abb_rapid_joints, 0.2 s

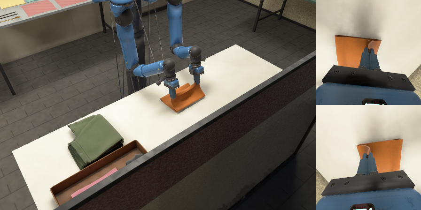R joints -11 1 124 -4 -113 -77, 449 -159 97, 21 -2 -98, -97 7 -22, 4. L joints -24 7 116 -4 -112 -73, 462 63 96, 21 -2 -98, 97 -8 21, 4. Torso joints 662. Base. Camera 1312 -1109 1246, -52 50 -69, 69 72 0
T_ROB_R: MoveAbsJ [-10.8,1.3,123.6,-3.7,-112.8,-76.7], vmax, fine, tool0;
T_ROB_R: g_MoveTo 4.2;
T_ROB_L: MoveAbsJ [-24.0,7.2,116.3,-4.4,-112.0,-72.7], vmax, fine, tool0;
T_ROB_L: g_MoveTo 4.5;
Set_torso [661.9];
Set_base [0.0,0.0,0.0];

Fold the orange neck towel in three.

T_ROB_R: MoveAbsJ [-12.2,-3.2,125.9,-4.1,-111.3,-75.5], vmax, fine, tool0;
T_ROB_R: g_MoveTo 1.0;
T_ROB_L: MoveAbsJ [-25.2,2.8,119.1,-4.2,-110.9,-71.3], vmax, fine, tool0;
T_ROB_L: g_MoveTo 1.8;
Set_base [0.0,-0.1,0.0];
